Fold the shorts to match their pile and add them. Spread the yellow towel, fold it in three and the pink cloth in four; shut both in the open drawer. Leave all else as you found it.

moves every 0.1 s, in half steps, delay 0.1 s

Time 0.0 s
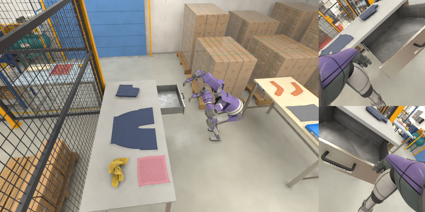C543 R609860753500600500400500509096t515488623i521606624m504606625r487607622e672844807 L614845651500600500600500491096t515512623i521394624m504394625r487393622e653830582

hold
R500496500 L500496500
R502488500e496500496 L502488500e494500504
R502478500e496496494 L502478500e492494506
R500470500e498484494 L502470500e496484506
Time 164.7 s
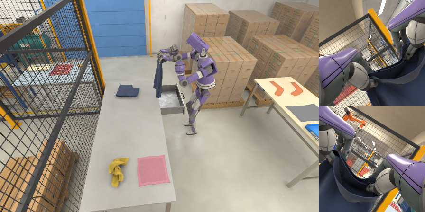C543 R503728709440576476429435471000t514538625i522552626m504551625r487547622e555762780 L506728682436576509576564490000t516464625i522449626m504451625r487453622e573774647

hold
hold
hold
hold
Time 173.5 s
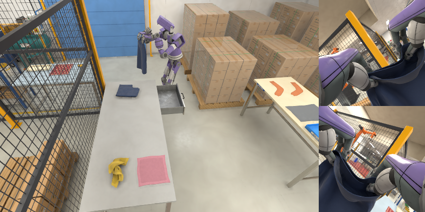C543 R429728851455577454447436445000t515539625i522552626m504551625r487547622e448762936 L443728828438577482573564522000t516464625i522450626m504450625r487453622e519774823

B527476529
B523479525
B519483521
B515487516
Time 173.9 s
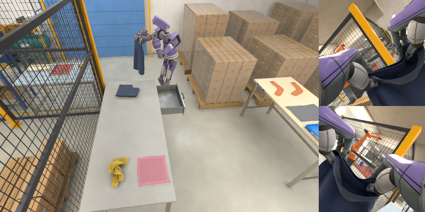C543 R419728843460577450452436440000t515539625i522552626m504551625r487547622e431762930 L435729821440577476571564529000t515464625i522450626m504450625r487453622e511774824

B510491511
B505495506
hold
hold
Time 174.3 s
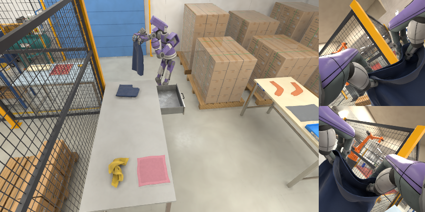C543 R416728839462577448455436438000t515539625i522552626m504551625r487547622e424762927 L433729818441577474570564531000t515464625i522450626m504450625r487453622e508774823

hold
hold
hold
hold
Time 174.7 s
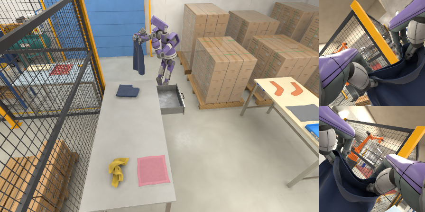C543 R416728839462576448455436438000t515539625i522552626m504551625r487547622e424762927 L433728818441576474570564531000t515464625i522450626m504450625r487453622e509774823

hold
hold
hold
E507495
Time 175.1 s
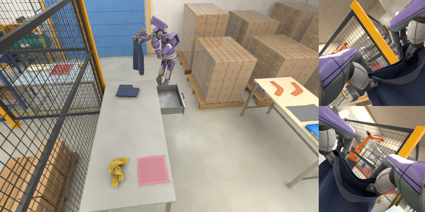C543 R416728839462576448455436438000t515539625i522552626m504551625r487547622e424762927 L433728818441576474570564531000t515464625i522450626m504450625r487453622e509774823

E529479
E556460
E574447
E570450
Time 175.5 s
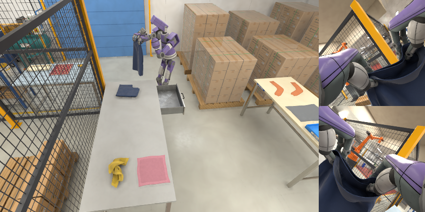C543 R416728839462576448455436438000t515539625i522552626m504551625r487547622e424762927 L433728818441576474570564531000t515464625i522450626m504450625r487453622e509774823

E547467
hold
hold
hold
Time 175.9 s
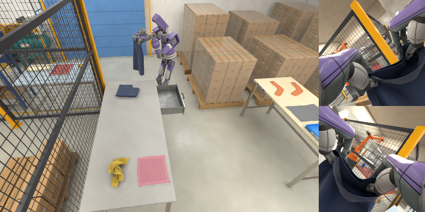C543 R416728839462576448455436438000t515539625i522552626m504551625r487547622e424762927 L433728818441576474570564531000t515464625i522450626m504450625r487453622e509774823

hold
hold
hold
hold
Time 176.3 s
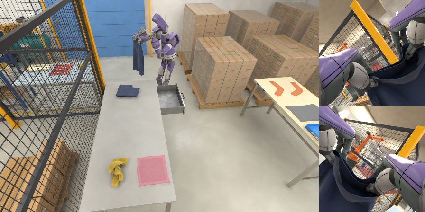C543 R416728839462576448455436438000t515539625i522552626m504551625r487547622e424762927 L433728818441576474570564531000t515464625i522450626m504450625r487453622e509774823

hold
hold
hold
hold
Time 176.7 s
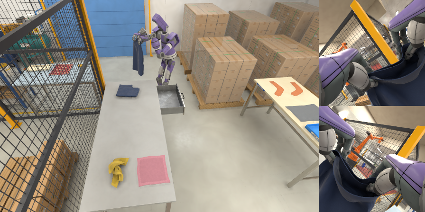C543 R416728839462576448455436438000t515539625i522552626m504551625r487547622e424762927 L433728818441576474570564531000t515464625i522450626m504450625r487453622e509774823

hold
hold
hold
hold
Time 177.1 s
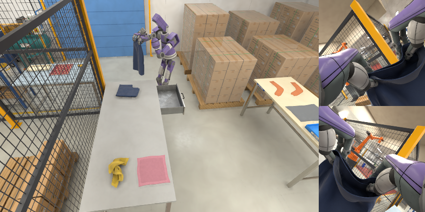C543 R416728839462576448455436438000t515539625i522552626m504551625r487547622e424762927 L433728818441576474570564531000t515464625i522450626m504450625r487453622e509774823

hold
hold
hold
hold
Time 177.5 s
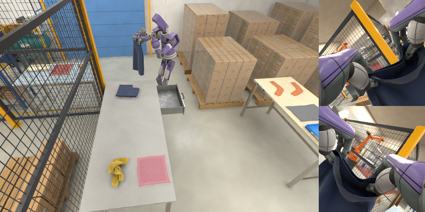C543 R416728839462576448455436438000t515539625i522552626m504551625r487547622e424762927 L433728818441576474570564531000t515464625i522450626m504450625r487453622e509774823

hold
hold
B503498504
B508494510
